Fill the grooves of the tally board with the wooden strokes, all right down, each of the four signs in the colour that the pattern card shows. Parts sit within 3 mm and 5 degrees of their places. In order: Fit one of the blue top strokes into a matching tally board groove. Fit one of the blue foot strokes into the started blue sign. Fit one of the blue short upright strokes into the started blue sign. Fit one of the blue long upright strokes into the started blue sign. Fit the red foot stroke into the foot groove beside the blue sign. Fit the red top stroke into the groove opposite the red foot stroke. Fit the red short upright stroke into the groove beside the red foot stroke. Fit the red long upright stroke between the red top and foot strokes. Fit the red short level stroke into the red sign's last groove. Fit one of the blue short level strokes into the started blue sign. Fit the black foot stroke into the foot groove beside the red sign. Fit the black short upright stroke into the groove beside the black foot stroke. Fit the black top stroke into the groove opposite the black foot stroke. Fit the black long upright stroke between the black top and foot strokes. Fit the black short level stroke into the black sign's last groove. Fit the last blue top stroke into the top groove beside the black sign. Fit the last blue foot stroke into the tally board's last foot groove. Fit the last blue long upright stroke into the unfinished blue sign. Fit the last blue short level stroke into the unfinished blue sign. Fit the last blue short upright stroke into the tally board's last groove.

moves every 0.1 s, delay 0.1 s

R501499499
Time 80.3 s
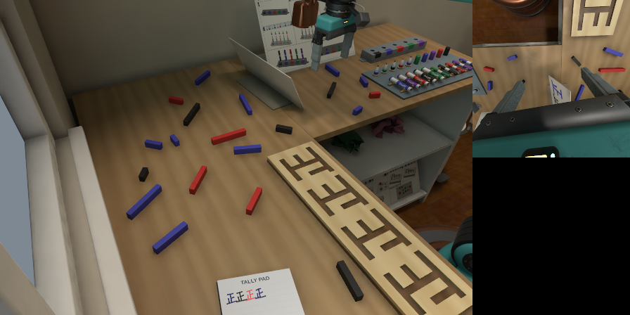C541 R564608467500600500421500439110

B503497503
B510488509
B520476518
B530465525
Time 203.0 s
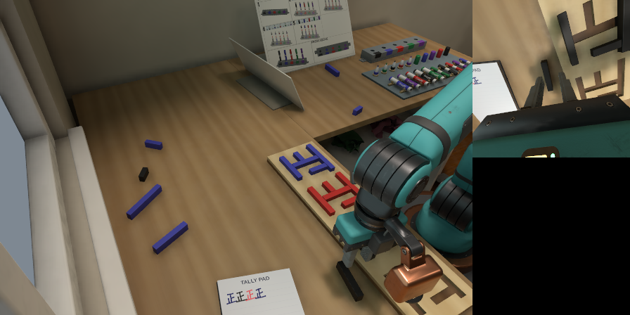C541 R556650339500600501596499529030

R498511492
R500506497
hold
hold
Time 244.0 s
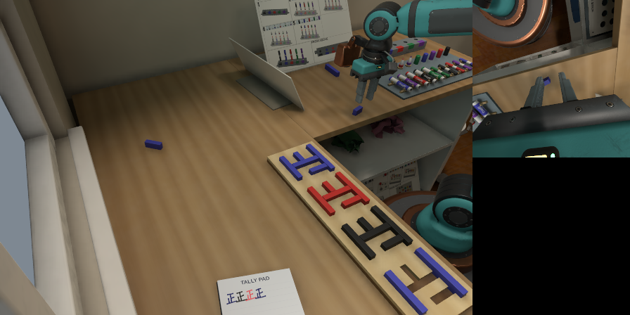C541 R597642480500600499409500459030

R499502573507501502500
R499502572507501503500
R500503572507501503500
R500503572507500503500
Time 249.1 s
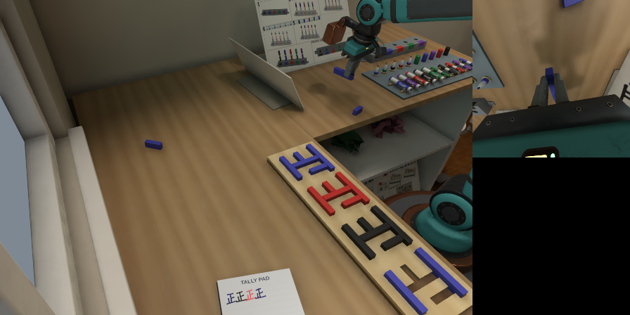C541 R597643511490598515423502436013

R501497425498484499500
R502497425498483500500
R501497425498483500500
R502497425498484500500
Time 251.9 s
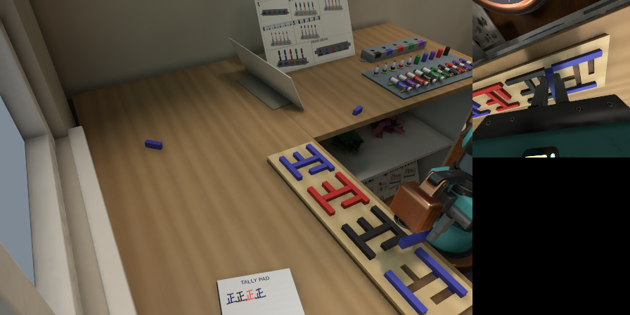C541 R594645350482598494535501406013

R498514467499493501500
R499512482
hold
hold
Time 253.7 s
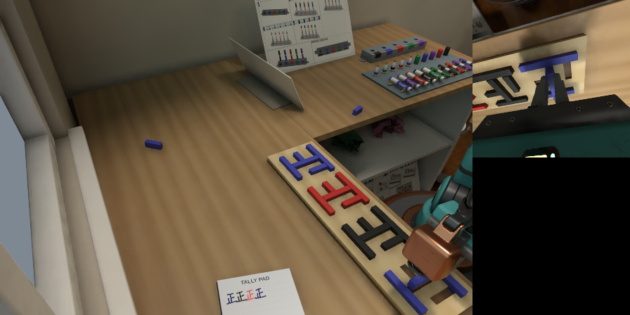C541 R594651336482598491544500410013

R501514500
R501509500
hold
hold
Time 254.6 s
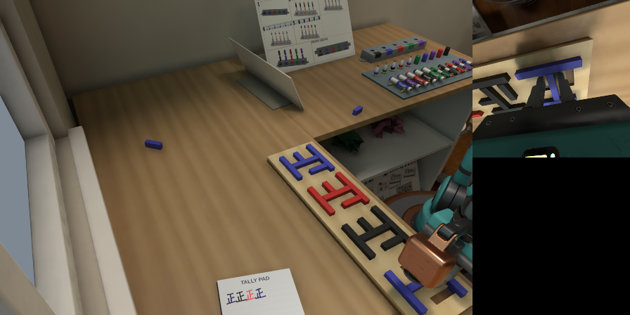C541 R594656336482598491544500410030

R502493501
R504482503
R506472513500499500500
R507466529501498499500
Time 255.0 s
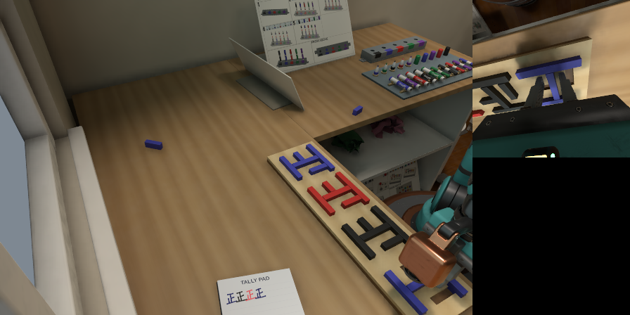C541 R594654337482598491544500410030

R506469547
R504477561502497498500
R503487568502497498500
R502492571502496498500
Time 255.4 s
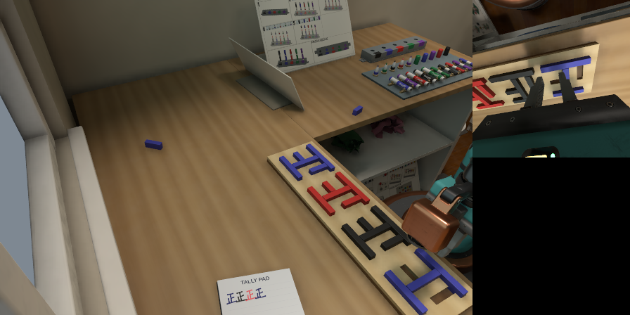C541 R596645349483598491546500411030

R502494572502497498500
R502495573503497498500
R501496572503497498500
R501496571503496498500
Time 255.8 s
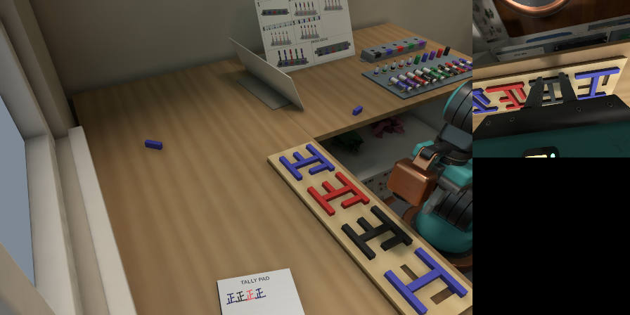C541 R597642376486599492550500414030

R501497569503496498500
R501498567503497498500
R501499565503497498500
R501499564503497498500
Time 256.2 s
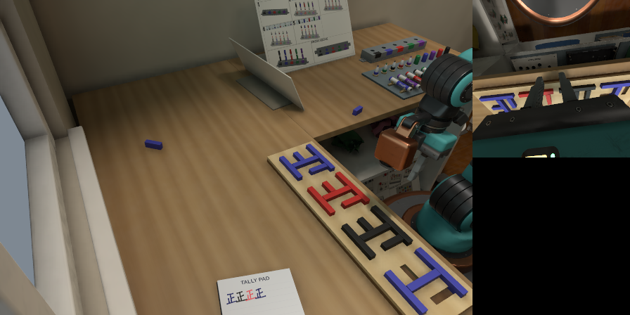C541 R598642396489599493554500416030

R501500563503497498500
R500500563503497498500
R500501562503497498500
R500502562503497498500
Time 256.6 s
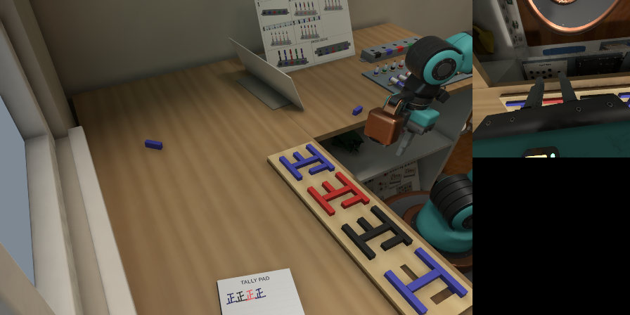C541 R598641417491599494557500418030

R500502562503497498500
R500503564503497498500
R500503566503497498500
R501504568503497497500
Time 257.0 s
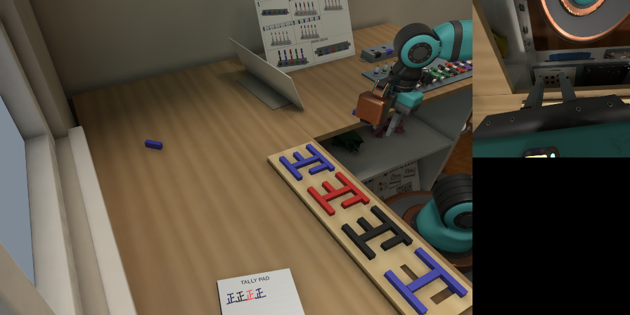C541 R599642441494600496560501420030

R501504570503497497500
R500505572503496497500
R500505574503496497500
R501508572503496497500
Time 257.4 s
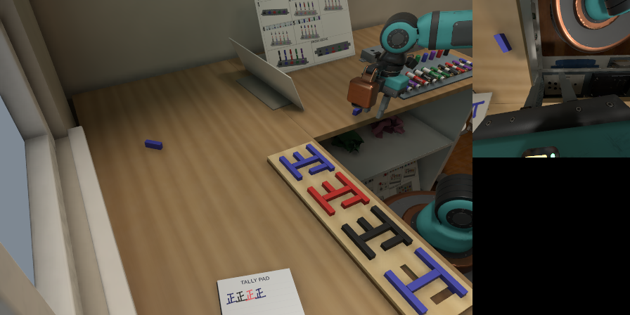C541 R599643460496600497563500422030

R501513564
R501520552502498498500
R501523535
R501522520
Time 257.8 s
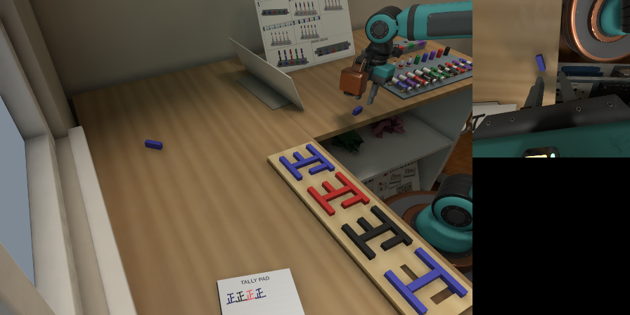C541 R600647482499600499566500425030

R501515508502499499500
hold
hold
R500500500500500500500
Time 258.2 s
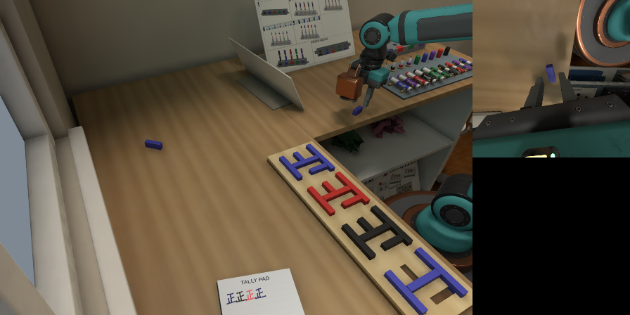C541 R600653487500600500567500425030

hold
hold
R500507499
R500514499500501500500
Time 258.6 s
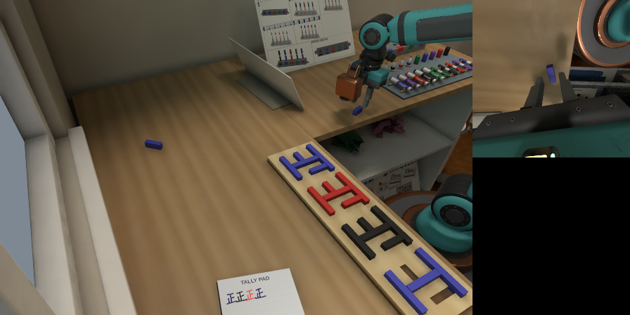C541 R600653487500600500567500425030

R500517499
R501514500
R501508499
hold
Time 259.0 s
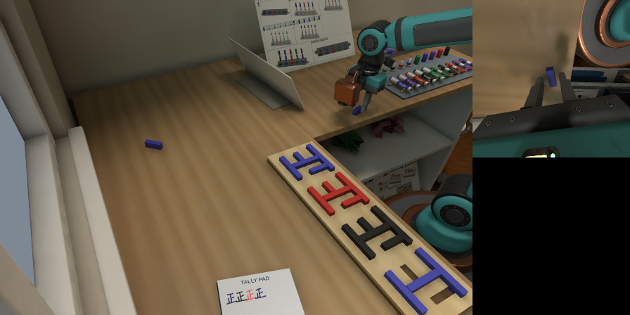C541 R600658487500600500566500425030

hold
hold
R501499500500500500470
hold
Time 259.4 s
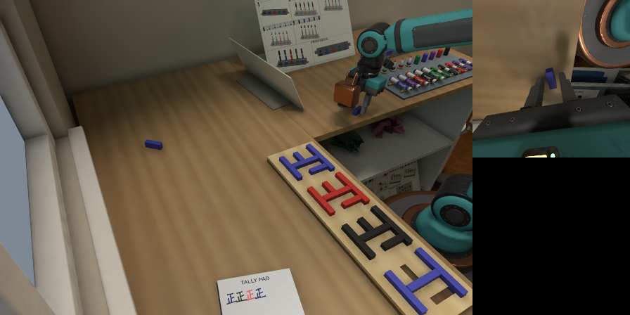C541 R600659487500600500566500425030

hold
hold
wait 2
R501488499
R501475497
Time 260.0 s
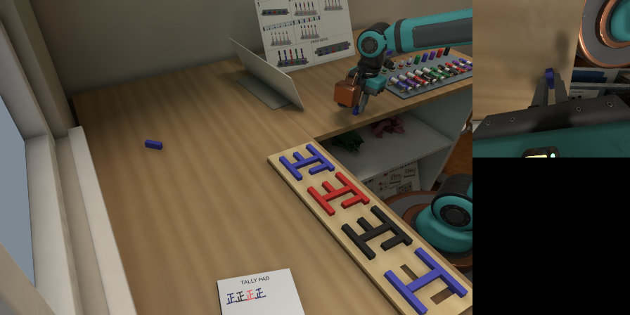C541 R600659487500600500566500425013

R500462486500505500500
R498458472500510500500
R497466454500516500500
R496478440500521500500
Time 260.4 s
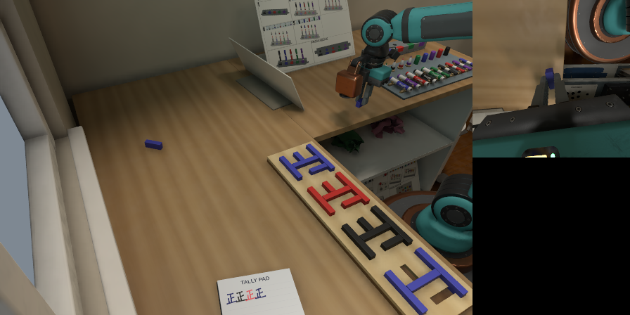C541 R599646480500600500559500419013

R496488432500524500500
R496493429499525501500
R496494429499524501500
R496495430499524501500
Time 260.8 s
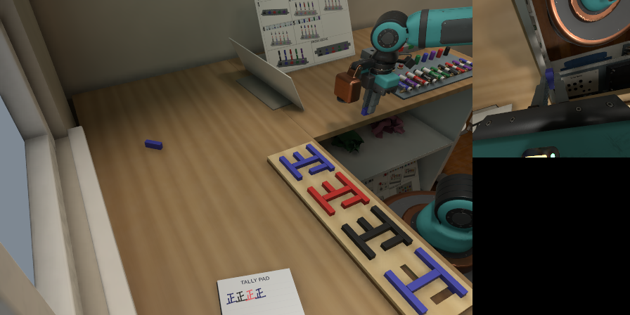C541 R597643457500600501534501406013

R495496431499524501500
R495497431499524500500
R495497431499524500500
R496498431498524500500
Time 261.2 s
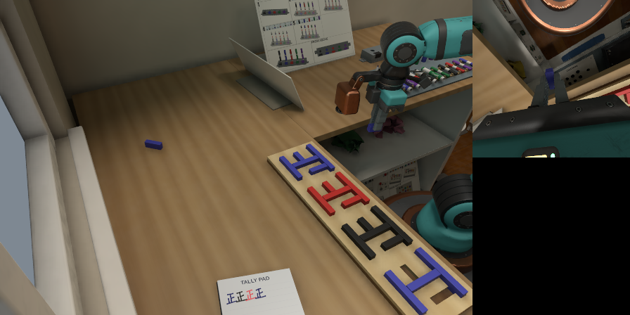C541 R595642437500600501511501401013

R496498431498525501500
R496499431498525501500
R495500430499525500500
R495501429499525500500
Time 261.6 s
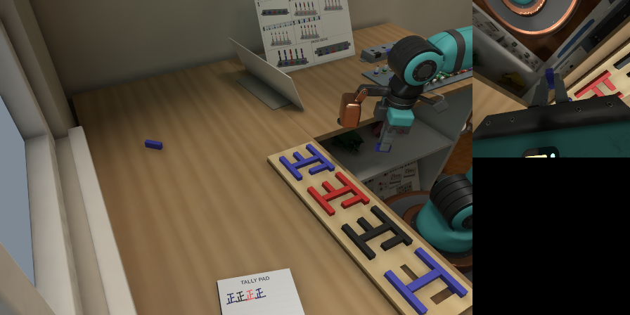C541 R593641412500600501479501402013

R494502428499525500500
R495502427499525500500
R495503427499525500500
R495503427499525500500
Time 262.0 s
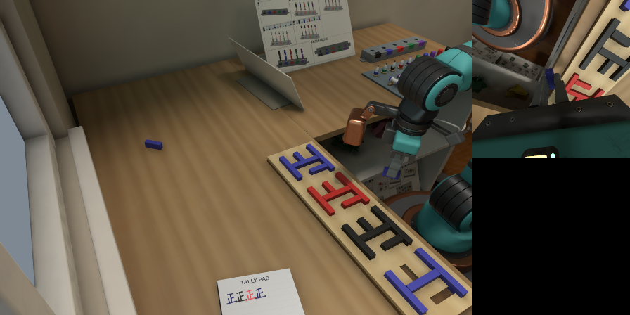C541 R590642389499600501452501412013

R495504427499525500500
R495505427499526499500
R495505427499526499500
R495506427499525500500
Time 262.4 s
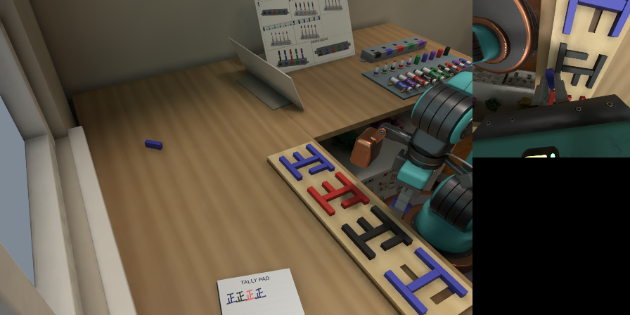C541 R588643368500600501431501427013

R496508431499524500500
R496510438499521500500
R497513451499517500500
R498515466499512500500
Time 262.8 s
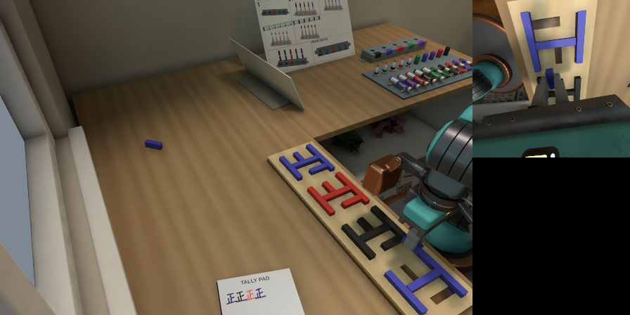C541 R586646344500600501413500450013

R500513481499507500500
R500508491
hold
hold
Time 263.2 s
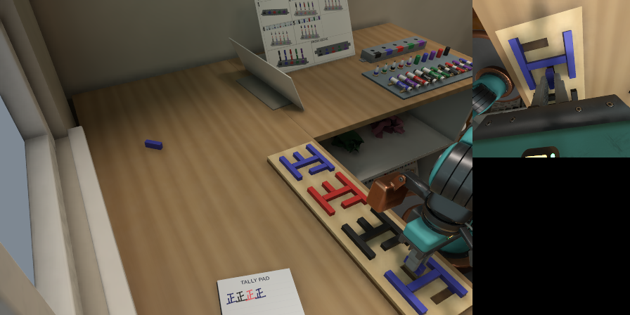C541 R585650339500600500410500455013

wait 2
R501501500
R501504501
R502510501
R502514500
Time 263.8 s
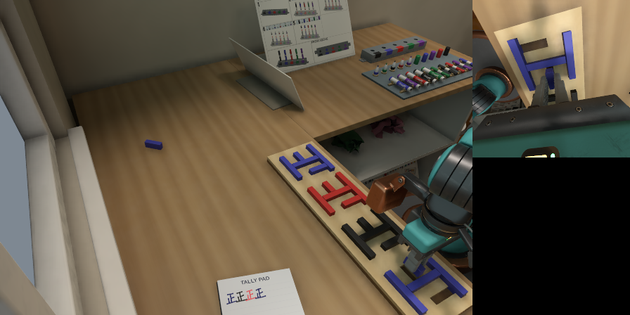C541 R585651339500600500410500455013

R501515500
R501513500
R501509500
hold
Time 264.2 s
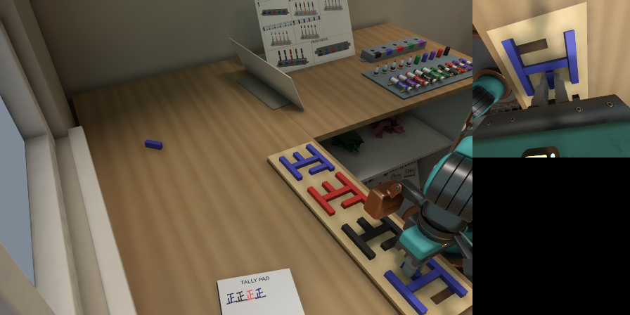C541 R585655339500600500410500455013

hold
hold
R501500500500500500517
hold
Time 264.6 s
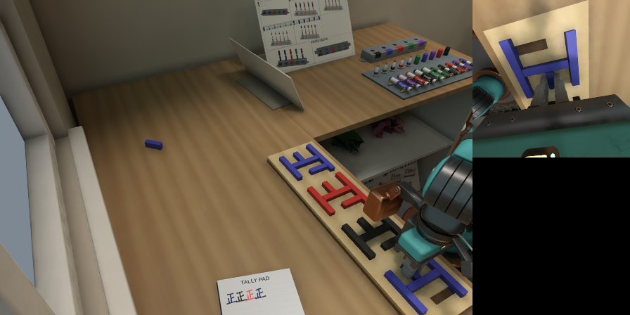C541 R585656339500600500410500455013

hold
hold
R501492501
R501482501
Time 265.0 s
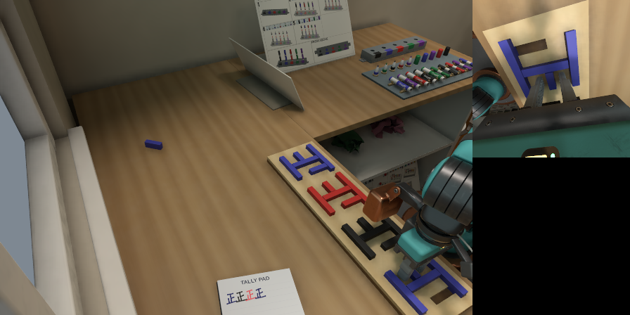C541 R585656339500600500410500455030

R493472506500499500500
R480467515500497500500
R465470524500494500500
R454479532500492500500
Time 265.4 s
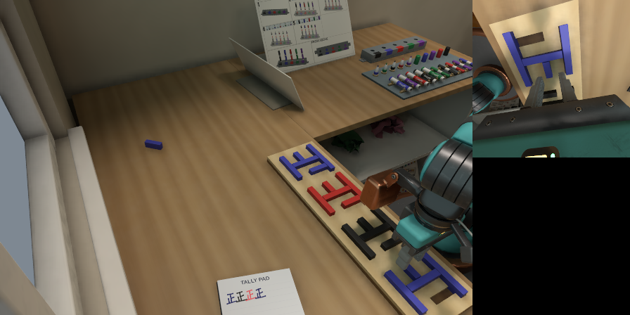C541 R581648342500600500411500454030

R447487537500491500500
R444492540500491501500
R444494541501491501500
R444495541501491501500
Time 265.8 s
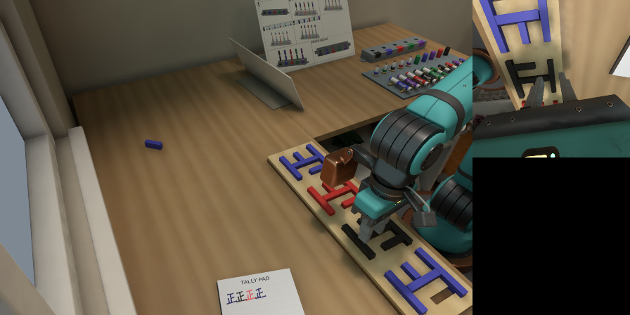C541 R562643356501600499417500444030

R443496540501491501500
R443496541500491501500
R443496541500491501500
R443496541501491501500
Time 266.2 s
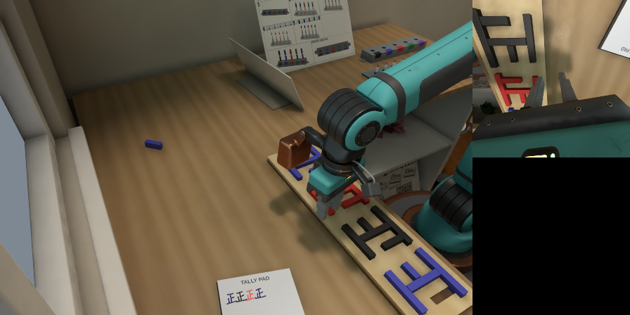C541 R545643368501600499423500437030

R443497540501491501500
R443497540501491501500
R443498540500491501500
R443498541501491501500
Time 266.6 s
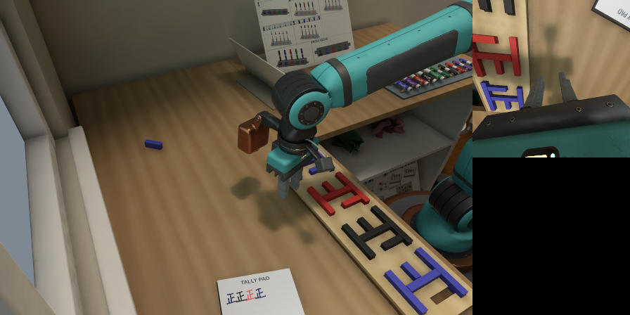C541 R526642382500600500430500429030

R443499541501491501500
R443499541501491501500
R443500540500491500500
R443500540500491500500
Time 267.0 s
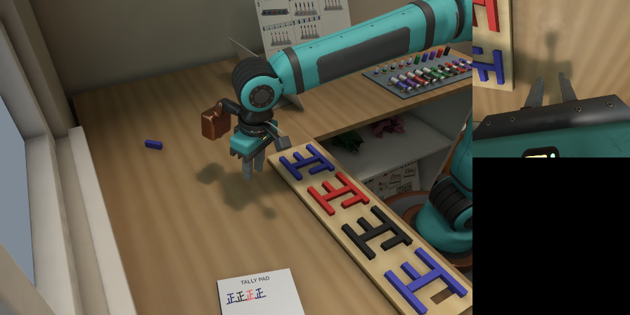C541 R507642396500600500438500422030

R443501540500491501500
R444501541501491501500
R444501541501491501500
R443501540500491501500
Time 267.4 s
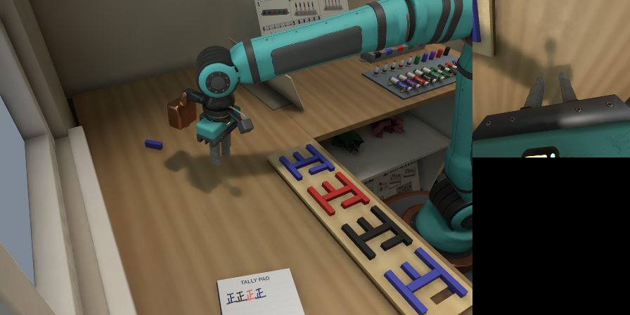C541 R488642410500600500446500416030

R443502540500491501500
R444502540500491500500
R444503540501491500500
R444503540500491500500
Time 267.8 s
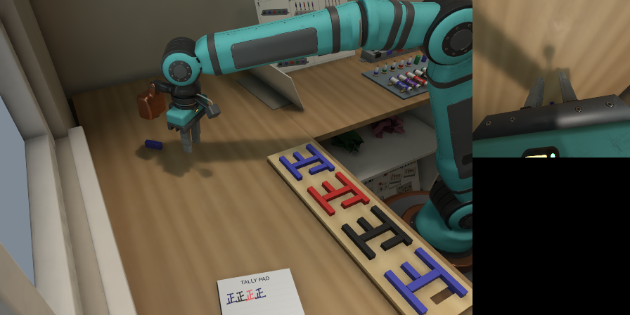C541 R469643424500600500456500410030

R444504540500491501500
R444504540500491501500
R449508537500491501500
R457515531501493501500
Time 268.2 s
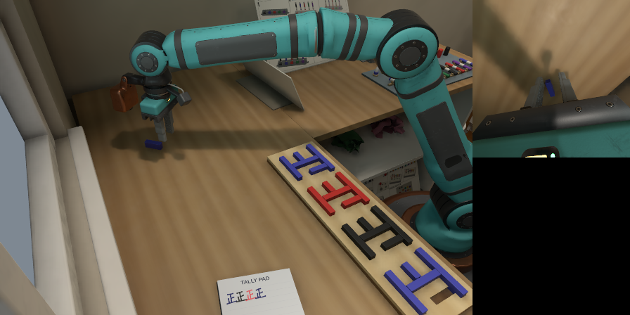C541 R450645438500600500465500406030

R469520522500495501500
R482521513
R492516507500498500500
R498509502
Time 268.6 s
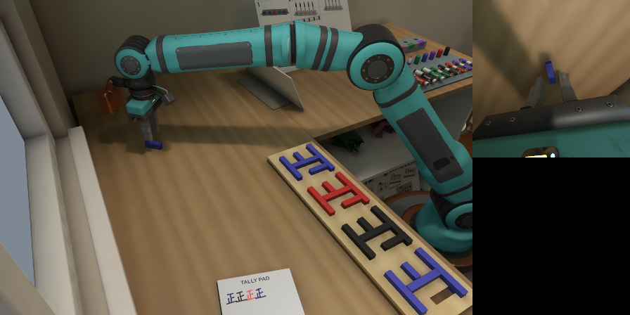C541 R440652445500600499471500404030

hold
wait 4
R502498500
R502497500
hold
